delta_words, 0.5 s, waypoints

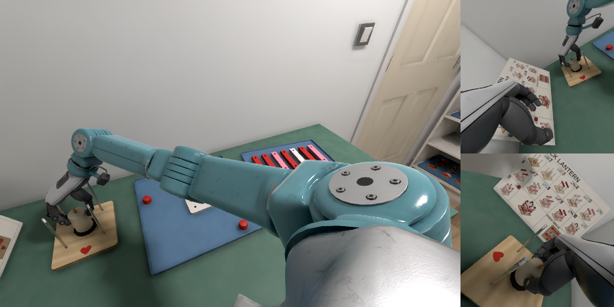R -409 493 374, 1 100 -1, -89 0 -46, 35, tips 16 22 124, 24 72 125, 6 72 125. L -385 334 65, 0 100 0, 77 0 -64, 50, tips 15 -14 124, 21 -79 125, 4 -79 125. Base. Head -59 37. Camera 559, 0 60 80, 100 0 0

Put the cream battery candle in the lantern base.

R down 6 near 1 tipnear 1 close 15t501515497i499493498m500492498 L right 0 close 1t500500500i500500500m500500500 B500500500 E501500
